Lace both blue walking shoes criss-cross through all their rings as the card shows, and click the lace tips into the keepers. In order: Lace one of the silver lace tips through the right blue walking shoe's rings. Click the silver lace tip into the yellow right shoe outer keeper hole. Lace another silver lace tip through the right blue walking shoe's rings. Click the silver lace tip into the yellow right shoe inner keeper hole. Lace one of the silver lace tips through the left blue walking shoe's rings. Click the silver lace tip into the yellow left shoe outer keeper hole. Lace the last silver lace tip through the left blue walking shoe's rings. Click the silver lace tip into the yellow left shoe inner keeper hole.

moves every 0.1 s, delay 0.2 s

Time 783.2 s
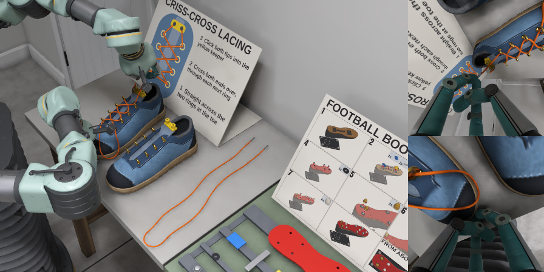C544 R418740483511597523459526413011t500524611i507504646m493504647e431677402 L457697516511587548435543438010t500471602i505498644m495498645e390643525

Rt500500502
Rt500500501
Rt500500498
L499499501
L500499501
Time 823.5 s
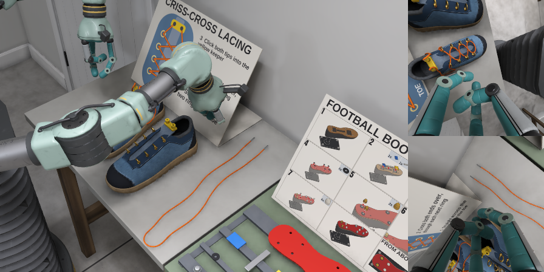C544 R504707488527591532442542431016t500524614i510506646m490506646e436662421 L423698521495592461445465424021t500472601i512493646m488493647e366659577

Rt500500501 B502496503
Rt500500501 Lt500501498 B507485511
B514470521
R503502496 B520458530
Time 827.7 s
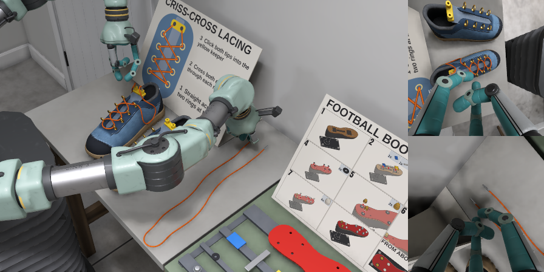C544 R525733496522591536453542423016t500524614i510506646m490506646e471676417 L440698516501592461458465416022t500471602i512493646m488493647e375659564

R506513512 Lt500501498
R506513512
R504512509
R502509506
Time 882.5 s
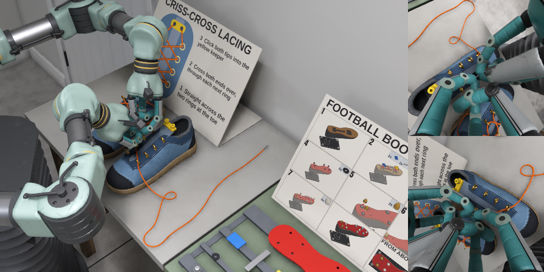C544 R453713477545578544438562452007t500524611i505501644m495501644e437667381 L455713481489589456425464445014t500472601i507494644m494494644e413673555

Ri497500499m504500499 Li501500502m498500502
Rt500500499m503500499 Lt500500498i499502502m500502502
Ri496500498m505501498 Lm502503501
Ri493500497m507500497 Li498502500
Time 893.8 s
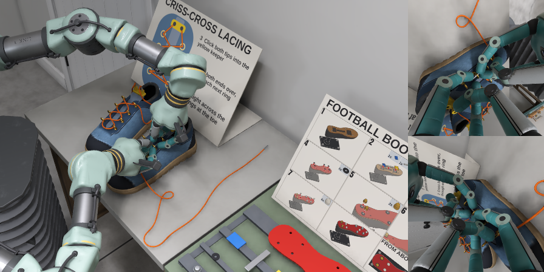C544 R461721471546549574449583477007t500524611i505502644m495502644e428699358 L464719475463593500441476423021t500472602i512493646m488494647e424658509

Lm498497501
hold
Lm500497500
Lt500500501m501497500
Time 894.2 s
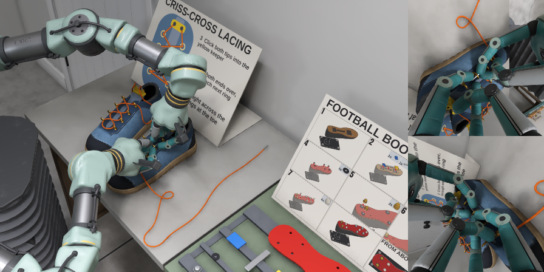C544 R461721471546549574449583477007t500524611i505502644m495502644e428699358 L465719474463593500441476423022t500472600i512493646m487493647e424658508

L498500501m502497500
Lt500500502m503497500
R499498500 Lm503497501
L498499500
R499497500 L499499500m499498502
R499497500 Lt500500498m496498502
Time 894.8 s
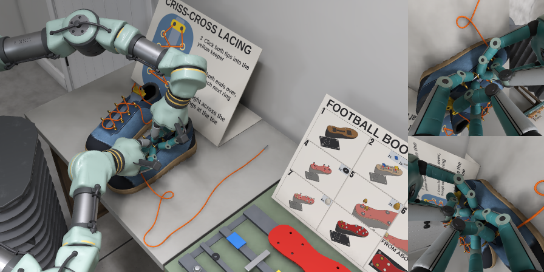C544 R461721471546549574449583477007t500524611i505502644m495502644e428699358 L465719474463593500441476423020t500472602i512493646m491493646e424659508

L499499500m494499502
Lm493499501
Lm493500500
hold
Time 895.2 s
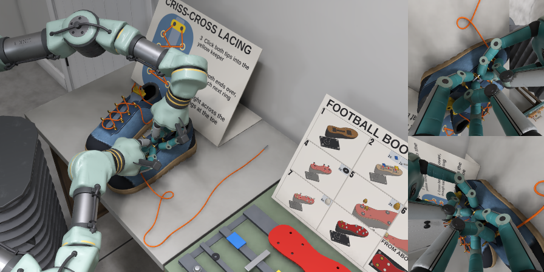C544 R461720470545549574449583477008t500524611i505503644m495502644e428699358 L465719474463593500441476423021t500472601i512493646m488493647e424659507

L497499501t500500501m499499499
Lt500500502m503500499
Lm504500500
Lm506501500
Lm509501499
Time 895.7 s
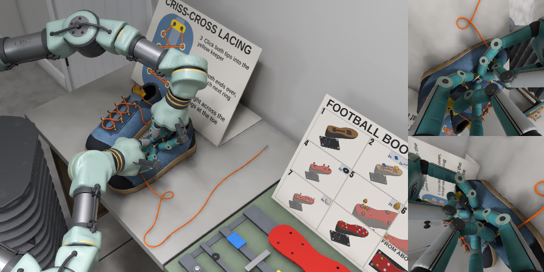C544 R461720470545549574449583477008t500524611i505503644m495503644e428699358 L465719474463593500441476423024t500472601i512493646m484493647e424659507

R499499500 L498498501m512501498
Lm504500499
Lm498500500
Lm493500500
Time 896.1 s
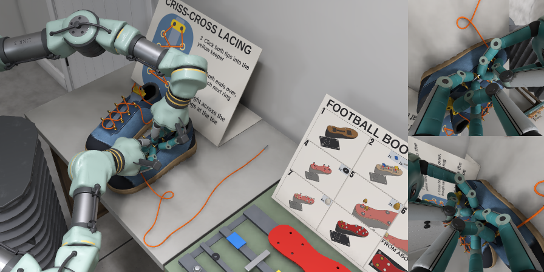C544 R461720470545549574449583477008t500524611i505503644m495503644e428699358 L465719474463593500441476423019t500472602i512493646m492493647e424659507

Lt500500499
Lt500500498m497500500
Lm500499500
Lm501500500
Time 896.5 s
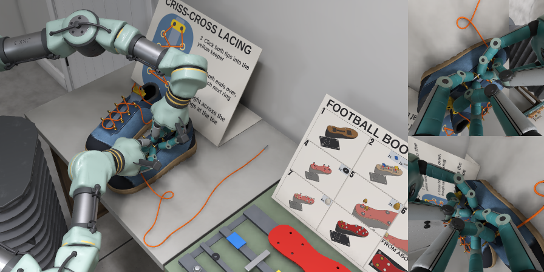C544 R461720470545549574449583477008t500524611i505503644m495503644e428699357 L465719474463593500441476423022t500472602i512493646m488494646e424659507

Lt500500501i490506496m511505496
hold
Lt500500502
Lt500500501i494503497
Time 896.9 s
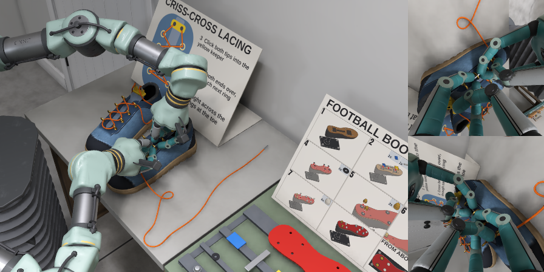C544 R461720470545549574449583477008t500524611i505503644m495503644e428699357 L465719474463593500441476423015t500472601i508496645m492496645e424659507

Li491504496m507503498
Rt500500501i496498498m503498498 Lt500500498i487505494m510504496
Ri493496496m506497496 Li486505493m513505494
Rt500500502i491495495 Lt500501498i484505490m515505491
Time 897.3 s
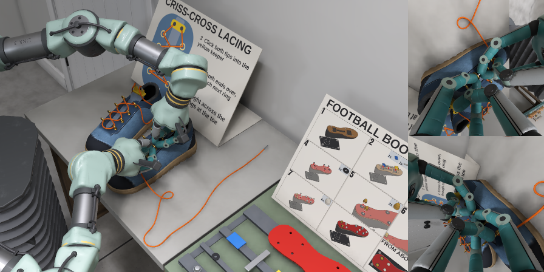C544 R461720470545549574449583477008t500524611i505503644m495503644e428699357 L465719474463593500441476423011t500472602i506498645m495498645e424659507

Rt500500502i489495493m509496495 Li484504489m517504489
Rt500500501i488495493 Li483503489m517503489
Rt500500498i494498497m505498498
Ri495499497m505499497
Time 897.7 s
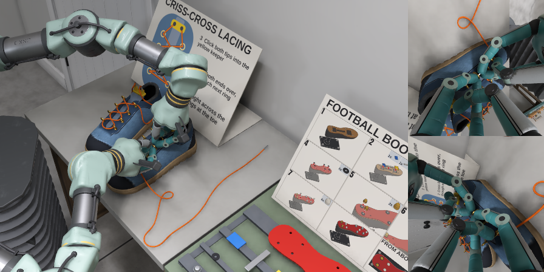C544 R461721470545550574448582476007t500524613i505501644m495502644e428699357 L465719474463593500441476423010t500472600i505499645m495499645e424659507

Ri493499496m508499496
Ri494499497m506499497
Ri496499497m507499496
Rt500500501i496499498m505499498
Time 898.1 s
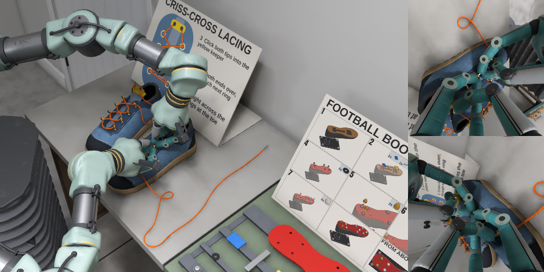C544 R461721470545549574449582477008t500524611i505502644m495502644e428699357 L465719474463593500441476423010t500473600i505498645m495499645e424659507

Ri498501500m502500500
Rt500500501i506505502m493505501
Rt500500502i510508503m492505500
Rt500500501i510508503m491504500
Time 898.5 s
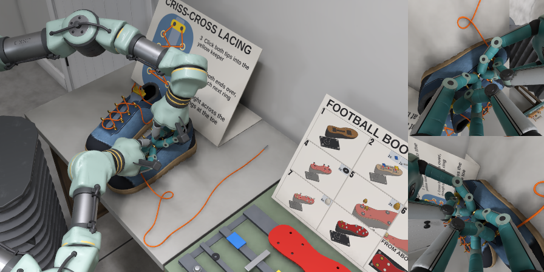C544 R461720470546549574449583477008t500524612i506503645m495503645e428699357 L465719474463593500441476423010t500473600i505498645m495499645e424659507

Rt500500498i505503501m495502501
Ri499499500m499500502 Lt500499502i495500496m506500496
Ri497497499m501500502 Li494500495m507499494
Lm509499494
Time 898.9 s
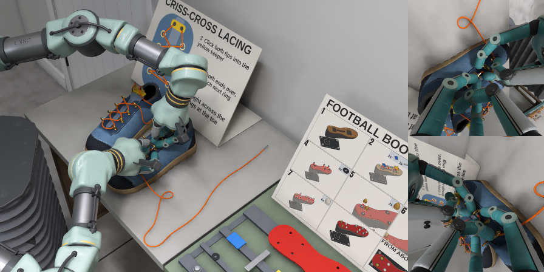C544 R461720470546549574449583477022t500524612i515510647m486507645e428699357 L465719474463593500441476423010t500472600i505498645m495499645e424659507

Lt500500501i491501493m512500492
Rt500500501 Lt500501498i488503492m515502491
Li485504491m516503491
Rt500500502
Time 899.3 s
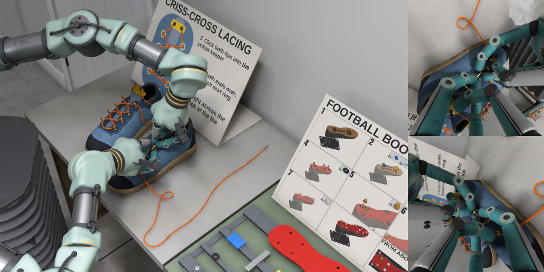C544 R461720470546549574449583477019t500524611i512507647m487507647e428699357 L465719474463593500441476423012t500472602i506497644m494497644e424659507

Rt500500502
Rt500500503
hold
R498498500
R496496497 L498499501500500499500
R493493493 L498498501502501497500
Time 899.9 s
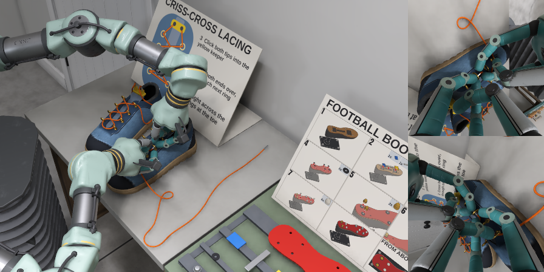C544 R461720470546549574449583477019t500524615i512507647m488507647e428699357 L465719474463593500441476423011t500473600i506497644m495497644e424659507

R488489488 L499497502507502494500
R485486486 L499497502512502490500
R486488487 L498496501516503486500
R490491490 L498495500517503484500i495502499m504502499
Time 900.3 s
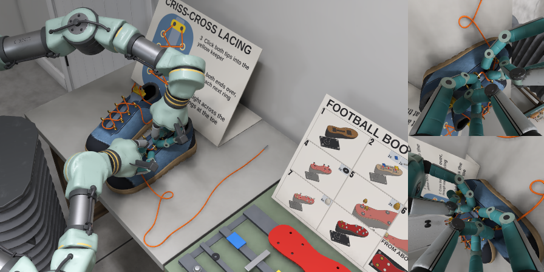C544 R459718468546549574449583477019t500524615i512507647m488507647e427698355 L465719475466594504439482423010t500473600i506498644m495498644e423657508

L497494499518503484500i492503498m506502498
R497497499 L498495499517504485500i489503496m509503496
R498498501 L501495498515506489500t500499501i487503494m512503494
L503496497512508493500i486503492m515502492
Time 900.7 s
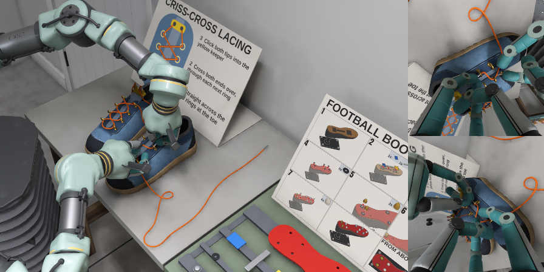C544 R456716464546549574449583477019t500524615i512507647m488507647e425696352 L465718475484596524435508424010t500473600i505499645m494499645e421651506

L505496495510509496500t500499502i487501492m517501490
L506496494508510499500
L508496495506511501500
L507494495504510502500
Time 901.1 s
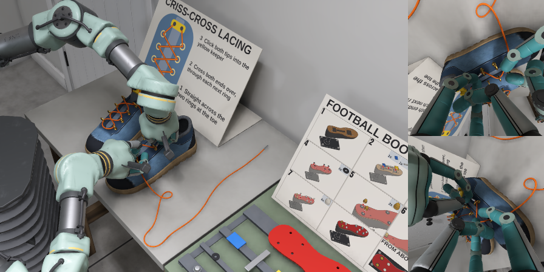C544 R456716464546549574449583477019t500524615i512507647m488507647e425696352 L467717474494593537431522431010t500472601i504499645m494499645e420647500

L503491497502507502500e502507488
L500488498500504501500e501504497
L497489502494502501500
L495491505488501501500
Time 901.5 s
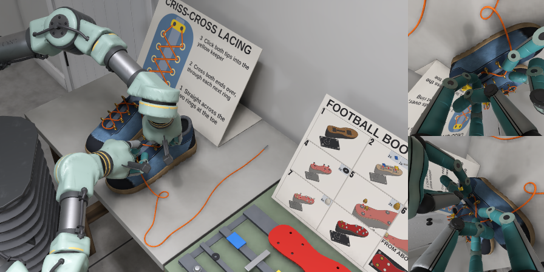C544 R456716464546549574449583477019t500524615i512507647m488507647e425696352 L470715472497590543423525441010t500471602i505499645m495499645e419648493

R499497502498500500500 L494493508481500502500
R500495504496500501500 L494495509478499502500
R503491507490499504500 L495496510476499502500
R505487510485498506500 L494497510475499502500
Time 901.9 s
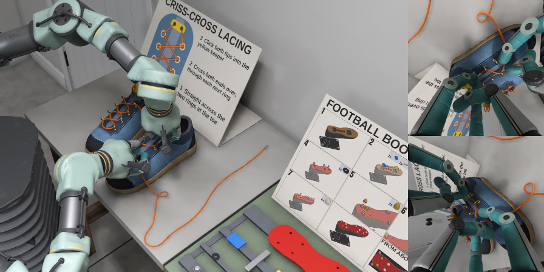C544 R456715464545550574449582476019t500524615i512507647m488507647e425696352 L469712473496595530422515439010t500471602i505499645m495499645e419647501

R506483512481498507500 L494498511475499502500
R506482514479498508500 L494498511475499502500
R506481514479498508500 L494498511475499502500
R506482514479498508500e511450542 L495498510475499502500
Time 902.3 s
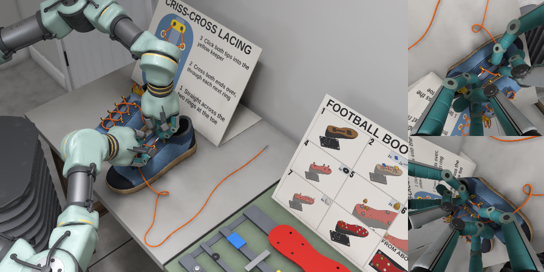C544 R458712467540564565444574462019t500524615i512507646m488507647e430685358 L467712475493600502423496437010t500471602i505499645m495499645e420649520

R505483513481498507500e507453541 L495499510475499502500
R504485511483499506500e505463538 L495499510476499502500
R502489507489499504500e502476525 L495500509479499501500
Re501489513 L496500507483499501500
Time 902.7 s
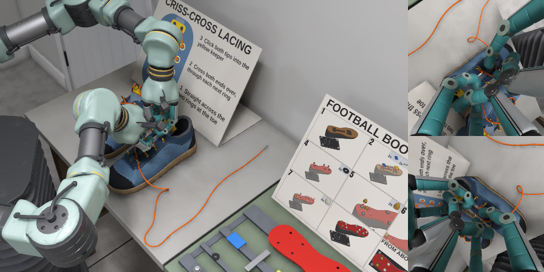C544 R460707471532581549439558446019t500524615i512507646m488507647e434668371 L466711478490596474424476440010t500471602i505499645m495499645e418656537

L497499504489500501500
hold
L498498499498500500500
L499499499
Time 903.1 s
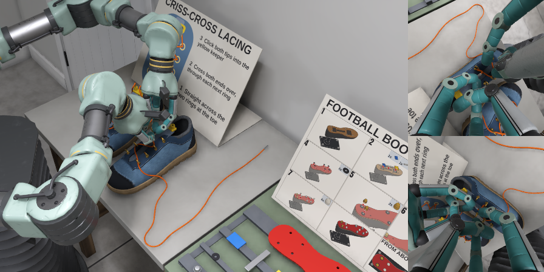C544 R461706472530585543438552441019t500524615i512507646m488507647e434662377 L465712480489590457425464445010t500471602i505499645m495499645e415664548

hold
hold
hold
R499499500
R499499499 L499499499
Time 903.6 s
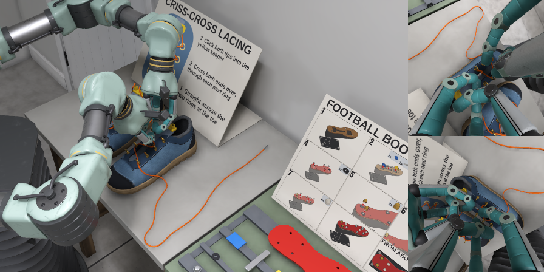C544 R461706472530585544438552441019t500524615i512507646m488507647e435662377 L465711480489589456425464445010t500471602i505499645m495499645e415664548

L499499498
hold
hold
hold
hold
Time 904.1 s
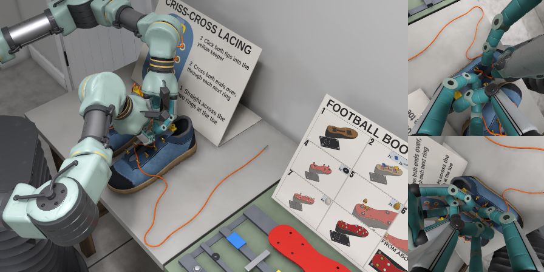C544 R461706472530585544438552441019t500524615i512507646m488507647e435662377 L465712479489589456425464445010t500471602i505499645m495499645e415664548

hold
R499501501500501498500
R499504503500503495500
R500509506501505491500
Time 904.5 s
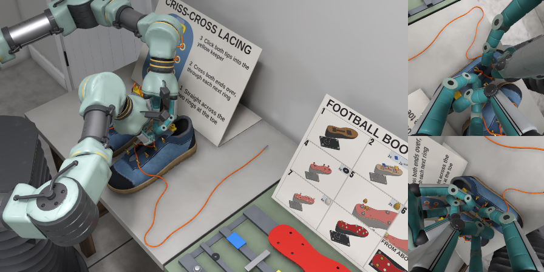C544 R461706472530585544438552441019t500524615i512507646m488507647e434662377 L465712479489589456425464445010t500471602i505499645m495499645e415664548

R500511508501506489500
R500512507501505490500
R501509505501503493500
R501507503
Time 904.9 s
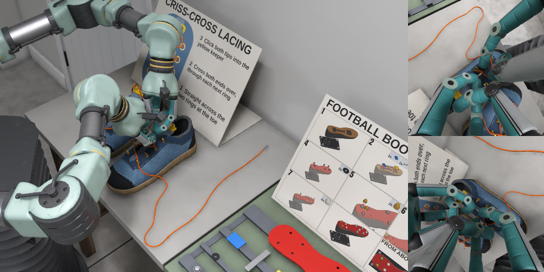C544 R461708474538582542440557444019t500524615i512507646m488507647e435663379 L465712479489589456425464445010t500471602i505499645m495499645e415664548

hold
R499502501
R499500500
hold
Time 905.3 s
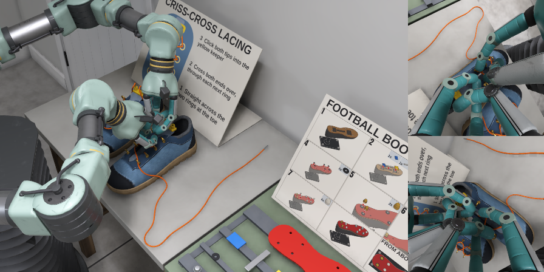C544 R462711475544579542442561446019t500524615i512507646m488507647e436664380 L465712479489589456425464445010t500471602i505499645m495499645e415664548

hold
Ri492495498m509495498
Ri490494496m510494496
hold
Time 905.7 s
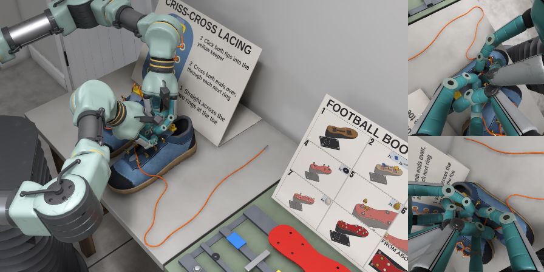C544 R462712475544579542442561446019t500524615i512507646m488507647e436664381 L465712479489589456425464445010t500471602i505499645m495499645e415664548

Ri491496496m508496496
Ri488494493m512495493 Li495500496m505500496
Ri484494490m515494490 Li494500495m507500494
Rt500500497i483494489m517495489 Lt500501498i493500494m509500494
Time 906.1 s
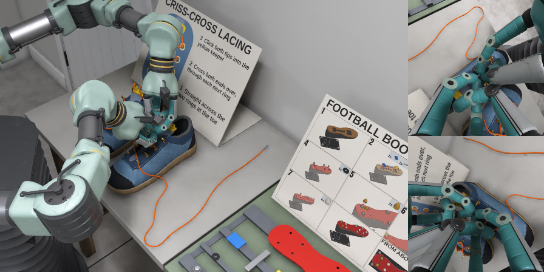C544 R462712475544579542442561446009t500524615i506502645m494502645e436664380 L465712479489589456425464445010t500471602i505498645m495498645e415664548

Ri482496489m518497489 Li490502493m512502492
Rt500500497i481499488m519499488 Li487503492m515503491
Li486504493m516503492
hold
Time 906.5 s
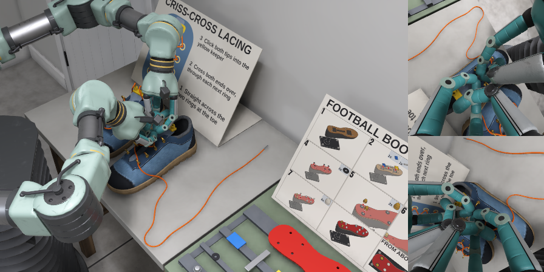C544 R462712475544579542442561446007t500524613i505500644m494500644e436664380 L465712479489589456425464445011t500472601i506497643m495497643e415664548

hold
hold
Rt500500502i509505502m491505502
Ri508504500m492504500
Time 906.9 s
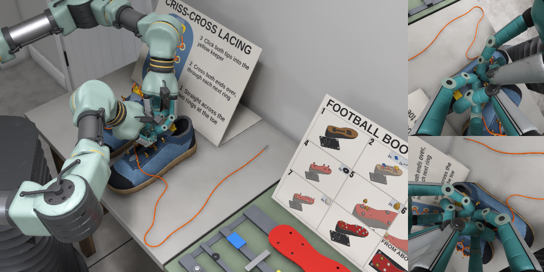C544 R462712475544579542442561446008t500524611i505501644m494501644e436664380 L465712479489589456425464445010t500472600i505498644m495498644e415664548

hold
Rt500500498i506503501m494503501
Ri502502502m499502502
Ri500501502m501501502
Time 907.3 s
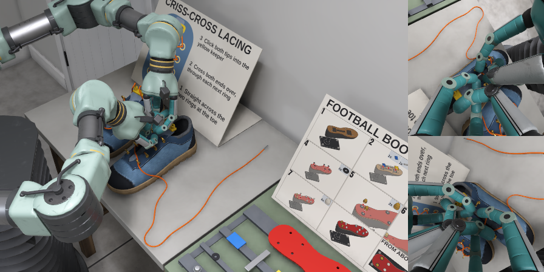C544 R462712475544579542442561446018t500524613i512505644m487505644e436664381 L465712479489589456425464445010t500472600i506498644m495498644e415664548

Ri498501502
hold
Rt500500501
hold
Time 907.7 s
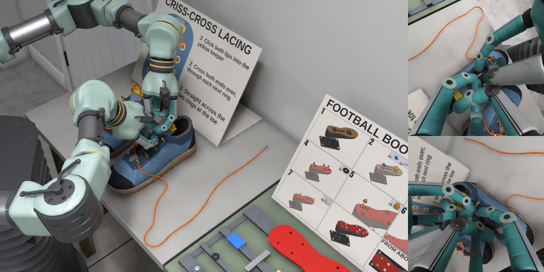C544 R462712475544579542442561446019t500524611i513507647m487506646e436664381 L465712479489589456425464445010t500472600i506498644m495498644e415664548

Rt500500502
Rt500500502
Rt500499503
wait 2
R499498500
hold
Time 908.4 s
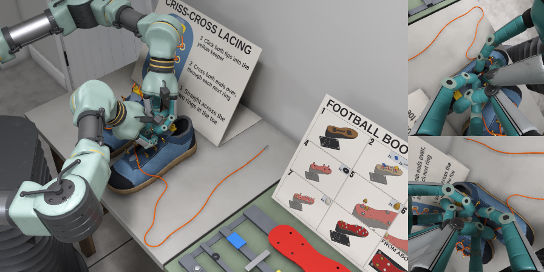C544 R462712475544579542442561446018t500524615i512507647m488506646e436664381 L465712479489589456425464445010t500472600i506498644m495498644e415664548

R499497500
hold
hold
hold
hold
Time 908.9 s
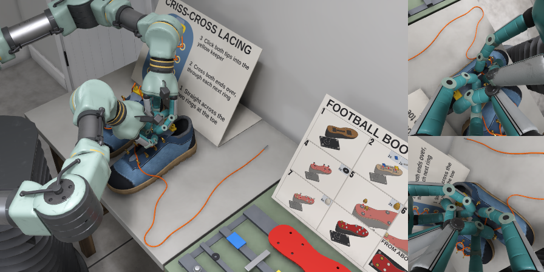C544 R462711475544579542442561446018t500523615i512507647m488506646e436664381 L465712479489589456425464445010t500472600i506498644m495498644e415664548

Ri492495497m510495496
Ri490494496
Rm508496497
hold
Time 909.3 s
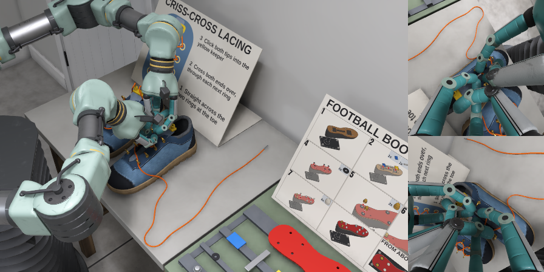C544 R462711475544579542442561446012t500523615i508505646m492504645e436664381 L465712479489589456425464445010t500472600i506498644m495498644e415664548

Ri493498496m507497497
Rt500500499i490497494m510496496
Rt500501497i488496492m513495494
Rt500501496i486496491m514495492
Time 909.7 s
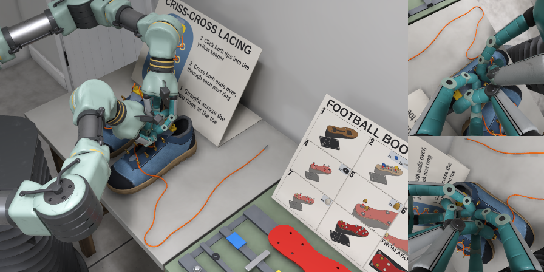C544 R462711475544579542442561446008t500523615i506502645m494502644e436664381 L465712479489589456425464445010t500472600i506498644m495498644e415664548

Rt500500497i483497490m516495490
Ri481498489m516496490
hold
hold
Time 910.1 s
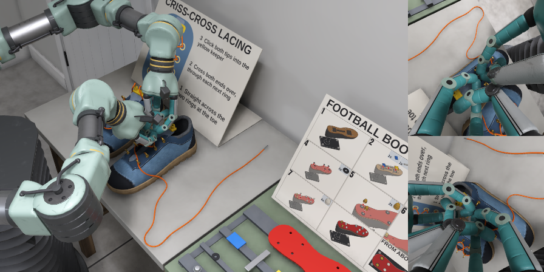C544 R462711475544579542442561446007t500524611i506501645m496501645e436664381 L465712479489589456425464445010t500472600i506498644m495498644e415664548

Rt500500501i508504501m492504501
Rt500500502i509505501m491505501
Rt500500502i508504500m492504500
Ri506504502m494504502
Rt500500498i501502501m499502501
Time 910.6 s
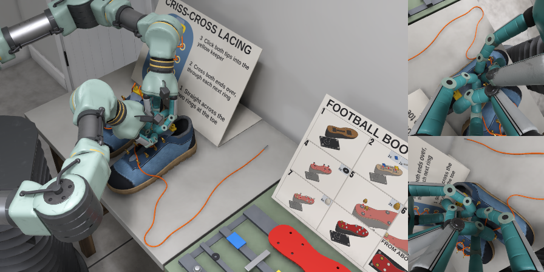C544 R462711475544579542442561446016t500524612i512505645m490505645e436664381 L465712479489589456425464445010t500472600i506498644m495498644e415664548

Ri498501501
Rm501500501
hold
hold
Rt500500501
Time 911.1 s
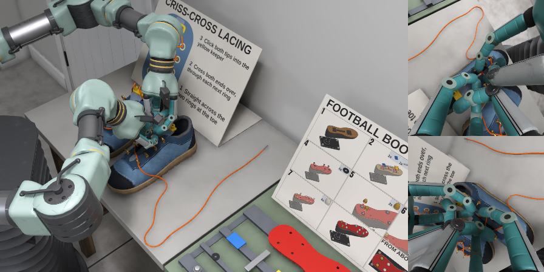C544 R462711475544579542442561446019t500524611i513507646m487507646e436664381 L465712479489589456425464445010t500472600i506498644m495498644e415664548

Rm501500500
Rt500500502
Rt500500502
Rt500500503
Rt500500502
R499499500
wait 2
Ri490494497m508495497
Rm509494496
